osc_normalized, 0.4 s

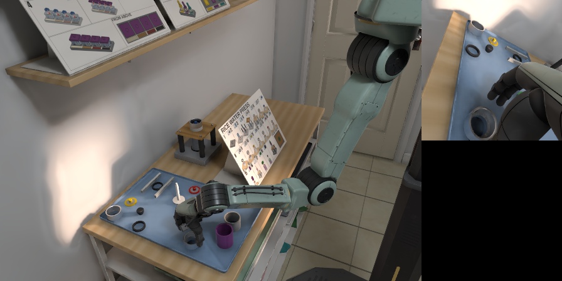R 456 381 60, 0 0 -100, 96 -29 0, 77, tips 20 8 149, 31 104 150, 8 104 150, -13 48 80. Base. Camera -70 902 877, 53 -66 -53, -80 -59 -6

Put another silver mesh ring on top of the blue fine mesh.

[0.003, -0.004, -0.141, 0.000, 0.000, 0.000, -0.07, 0.001, 0.040, 0.000, 0.000, -0.044, 0.000, 0.000, -0.044, 0.000, 0.000, 0.000, 0.000, 0.000, 0.000, 0.000]
